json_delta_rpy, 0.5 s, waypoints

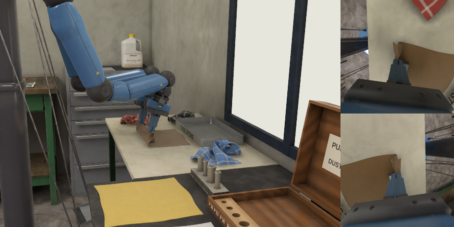R 434 -30 863, -30 -1 -95, -95 2 30, 2. L 424 122 863, -22 1 -98, 98 -3 -22, 2. Base. Camera 80 -1522 1289, 27 93 -23, 96 -28 1

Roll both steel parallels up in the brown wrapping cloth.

{"right": {"position": {"x": 4.4, "y": -0.1, "z": -1.6}, "rotation": {"roll": 0.3, "pitch": -0.7, "yaw": 0.0}, "grip": 0.05}, "left": {"position": {"x": 6.9, "y": 0.2, "z": -1.5}, "grip": 0.04}}
